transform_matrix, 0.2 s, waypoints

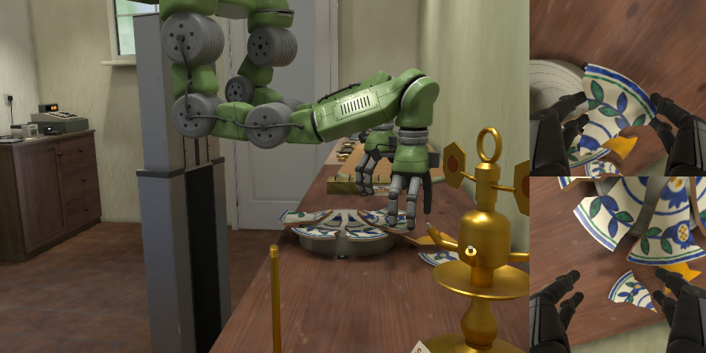R 551 -115 106, -1 1 -100, 8 100 1, 106, tips 18 -61 147, 18 61 147, -18 61 147, -18 -61 147. L 429 129 108, 1 0 -100, 59 81 1, 87, tips 19 53 147, 18 -50 147, -18 -51 147, -18 54 147. Base. Camera 750 -1138 392, -46 87 -19, 89 46 -3
right matrix: -0.997 0.080 -0.008 0.551 0.080 0.997 0.006 -0.115 0.008 0.005 -1.000 0.106; gripper: 0.106; thumb: 0.018 -0.061 0.147; index: 0.018 0.061 0.147; middle: -0.018 0.061 0.147; ring: -0.018 -0.061 0.147
left matrix: -0.807 0.591 0.015 0.429 0.591 0.807 0.001 0.129 -0.011 0.010 -1.000 0.108; gripper: 0.087; thumb: 0.019 0.053 0.147; index: 0.018 -0.050 0.147; middle: -0.018 -0.051 0.147; ring: -0.018 0.054 0.147
base: 0.000 0.000 0.000

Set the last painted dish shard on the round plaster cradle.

right matrix: -0.988 -0.156 -0.002 0.582 -0.156 0.988 0.006 -0.110 0.001 0.006 -1.000 0.100; thumb: 0.018 -0.061 0.146; index: 0.018 0.061 0.146
left matrix: -0.723 0.691 0.006 0.393 0.691 0.723 -0.002 0.109 -0.006 0.002 -1.000 0.105; gripper: 0.073; thumb: 0.019 0.042 0.147; index: 0.018 -0.032 0.146; middle: -0.018 -0.032 0.146; ring: -0.018 0.035 0.147
